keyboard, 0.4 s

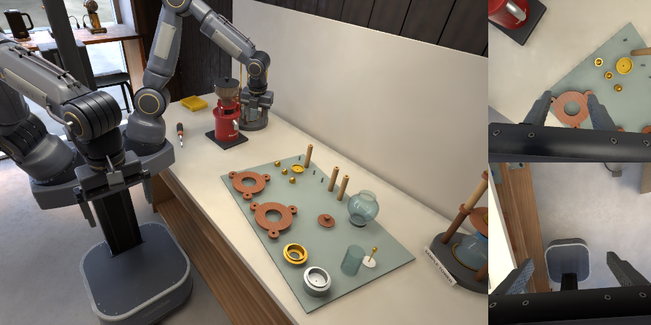R -245 463 441, 0 100 0, -80 0 -60, 110. L 68 532 987, 4 99 14, 94 1 -33, 54. Base. Camera 781, 2 60 80, 100 -4 0

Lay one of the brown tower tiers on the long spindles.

L> d16 f60 s76
